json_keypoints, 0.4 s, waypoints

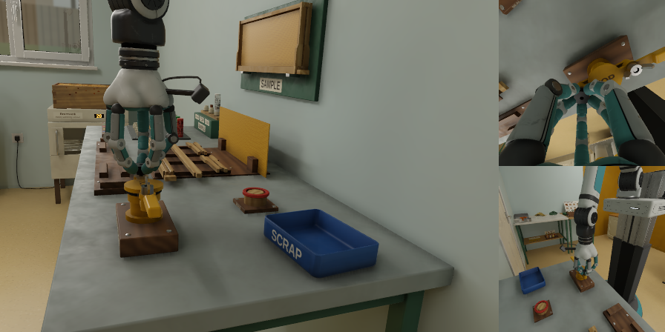R 494 146 104, 0 0 -100, -100 -1 0, 21, tips 0 -19 147, 18 -6 146, 10 15 146, -11 15 146, -17 -6 146. Base. Camera 371 -467 257, 45 86 -24, 89 -45 6
{"arm": {"points": [494.0, 146.8, 224.0, 514.5, 146.7, 104.0, 473.6, 146.2, 104.0], "thumb": [0.0, -19.3, 146.7], "index": [17.6, -5.7, 146.0], "middle": [10.3, 14.6, 146.2], "ring": [-10.7, 14.5, 146.2], "little": [-16.8, -6.0, 146.5]}, "base": [0.0, 0.0, 0.000]}

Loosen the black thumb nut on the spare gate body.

{"arm": {"points": [493.9, 146.2, 225.0, 507.3, 145.4, 105.0, 480.6, 146.2, 105.0], "thumb": [0.0, -17.8, 145.7], "index": [15.6, -5.2, 144.5], "middle": [9.3, 12.1, 144.7], "ring": [-9.7, 12.0, 144.7], "little": [-13.8, -5.0, 145.0]}, "base": [0.1, 0.0, 0.000]}
